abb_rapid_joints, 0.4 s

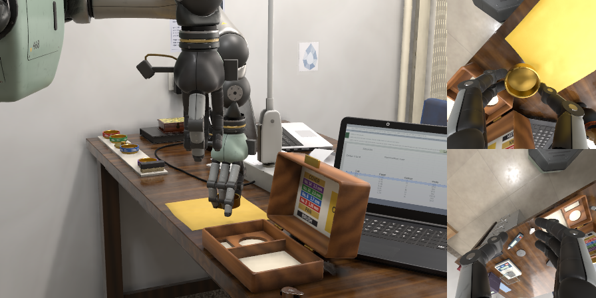R joints 137 53 -135 108 -77 23 46, 496 -364 281, 0 -1 -100, 0 100 -1, 46, tips 0 -33 145, 23 31 146, 0 31 146, -23 31 146. L joints 91 10 -110 86 -70 3 60, 518 17 73, -1 0 -100, 29 96 0, 50, tips 0 35 145, 23 -32 146, 0 -32 147, -23 -79 145. Torso joints 718. Base. Camera 610 -1379 529, -7 97 -24, 100 8 0
T_ROB_R: MoveAbsJ [136.9,53.2,-135.2,107.6,-77.4,22.7,46.1], vmax, fine, tool0;
T_ROB_R: g_MoveTo 46.4;
T_ROB_R: Set_thumb [0.0,-33.0,144.6];
T_ROB_R: Set_index [23.0,31.1,146.4];
T_ROB_R: Set_middle [0.0,31.1,146.4];
T_ROB_R: Set_ring [-23.0,31.1,146.4];
T_ROB_L: MoveAbsJ [91.2,9.7,-110.1,86.1,-70.4,2.7,59.6], vmax, fine, tool0;
T_ROB_L: g_MoveTo 49.8;
T_ROB_L: Set_thumb [0.0,35.2,144.8];
T_ROB_L: Set_index [23.0,-31.7,146.5];
T_ROB_L: Set_middle [0.0,-32.3,146.5];
T_ROB_L: Set_ring [-23.0,-79.0,144.9];
Set_torso [717.9];
Set_base [0.0,0.0,0.0];

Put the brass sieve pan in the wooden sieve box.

T_ROB_R: MoveAbsJ [136.7,53.2,-135.2,107.7,-77.2,22.5,46.3], vmax, fine, tool0;
T_ROB_R: g_MoveTo 46.1;
T_ROB_R: Set_thumb [0.0,-33.1,144.6];
T_ROB_R: Set_index [23.0,31.2,147.1];
T_ROB_R: Set_middle [0.0,31.2,147.1];
T_ROB_R: Set_ring [-23.0,31.3,147.1];
T_ROB_L: MoveAbsJ [90.0,-7.9,-112.7,59.2,-70.2,11.1,53.4], vmax, fine, tool0;
T_ROB_L: g_MoveTo 34.8;
T_ROB_L: Set_thumb [0.0,25.7,143.0];
T_ROB_L: Set_index [23.0,-24.9,145.3];
T_ROB_L: Set_middle [0.0,-24.2,145.4];
T_ROB_L: Set_ring [-23.0,-78.1,145.4];
Set_torso [719.8];
Set_base [0.0,0.1,0.0];
